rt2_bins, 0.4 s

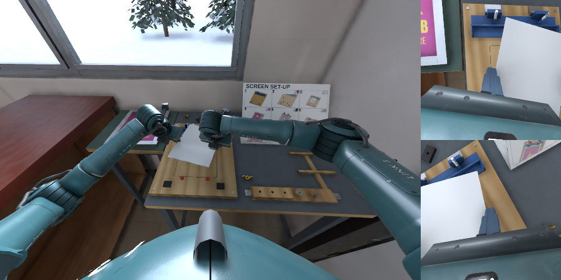R 535 -38 86, 47 -17 -86, -32 -95 1, 0. L 562 150 88, 48 -13 -87, -29 -96 -1, 0. Base. Head 0 43. Camera 112 0 506, 73 0 -68, 0 -100 0

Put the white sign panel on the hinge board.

0 130 125 104 127 128 167 255 101 126 103 128 126 168 255 128 128 128 128 128
